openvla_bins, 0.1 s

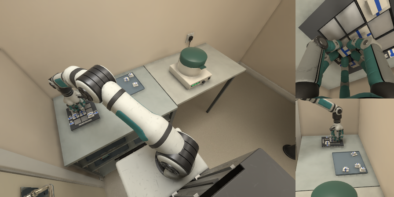R -466 57 889, 2 59 81, -86 42 -29, 28, tips 0 -22 146, 20 -7 145, 13 18 146, -12 18 146, -21 -7 147. Base. Camera 790, 0 -60 -80

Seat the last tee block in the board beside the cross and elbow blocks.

129 122 122 128 128 128 44 128 128 128 128 128 128 128 128 128 128 128 128 128 128 128 128 128 128
